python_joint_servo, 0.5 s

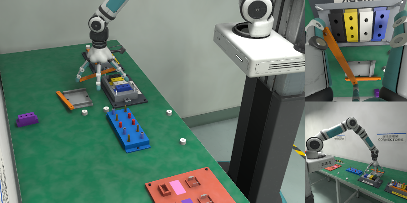R joints 22 55 86 0 39 -63, 613 -228 80, 0 0 -100, 76 66 0, 158, tips 0 -108 136, 112 -37 129, 69 95 129, -60 81 141, -112 -36 129. Torso joints 783. Base. Camera 797 1233 884, -23 -81 -53, -97 26 3
arm.servo_j([0.392, 0.954, 1.507, 0.001, 0.675, -1.108])
arm.gripper.move(0.158)
arm.move_thumb(0.000, -0.108, 0.136)
arm.move_index(0.112, -0.037, 0.129)
arm.move_middle(0.069, 0.095, 0.129)
arm.move_ring(-0.060, 0.081, 0.141)
arm.move_little(-0.112, -0.036, 0.129)
torso.move(0.783)
base.move(0.000, 0.000, 0.000)

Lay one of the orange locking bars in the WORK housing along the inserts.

arm.servo_j([0.425, 0.865, 1.697, -0.007, 0.580, -2.065])
arm.move_thumb(0.000, -0.101, 0.141)
arm.move_middle(0.069, 0.095, 0.130)
arm.move_ring(-0.054, 0.067, 0.148)
arm.move_little(-0.111, -0.036, 0.129)
